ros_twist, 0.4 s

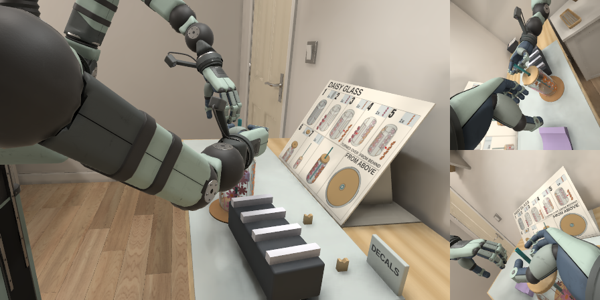R 472 -95 200, -17 99 4, 98 17 -8, 17, tips 14 19 91, 14 60 91, 5 37 62, -8 33 55. L 440 11 197, 0 0 -100, -50 87 0, 50, tips 13 -8 104, 18 -71 105, 3 -71 106, -11 -71 102. Base. Camera 342 -687 356, 16 93 -32, 99 -16 3

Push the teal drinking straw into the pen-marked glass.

right_twist: {linear: {x: 0.017, y: -0.089, z: 0.016}, angular: {x: 0.00, y: 0.00, z: 0.00}}
right_gripper: {position: 0.017}
right_thumb: {thumb_x: 0.000, thumb_y: 0.000, thumb_z: 0.000}
right_index: {index_x: 0.000, index_y: 0.000, index_z: 0.000}
right_middle: {middle_x: 0.000, middle_y: 0.000, middle_z: 0.000}
right_ring: {ring_x: 0.000, ring_y: 0.000, ring_z: 0.000}
left_twist: {linear: {x: 0.000, y: 0.000, z: 0.000}, angular: {x: 0.00, y: 0.00, z: 0.00}}
left_gripper: {position: 0.050}
left_thumb: {thumb_x: 0.000, thumb_y: 0.000, thumb_z: 0.000}
left_index: {index_x: 0.000, index_y: 0.000, index_z: 0.000}
left_middle: {middle_x: 0.000, middle_y: 0.000, middle_z: 0.000}
left_ring: {ring_x: 0.000, ring_y: 0.000, ring_z: 0.000}
cmd_vel: {linear: {x: 0.000, y: 0.000}, angular: {z: 0.000}}
